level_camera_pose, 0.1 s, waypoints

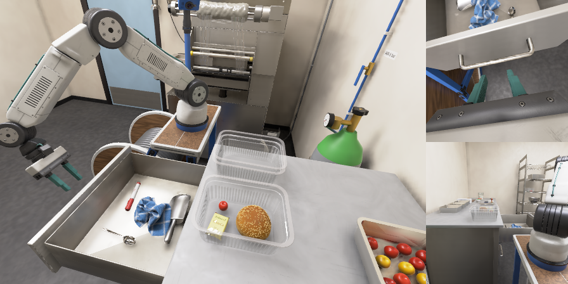R -472 542 508, 56 82 -12, -21 0 -98, 44. Camera 655, 3 56 83, 100 -5 0
R382636377556582488479500402044

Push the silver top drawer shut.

R386648376555582488479500402044
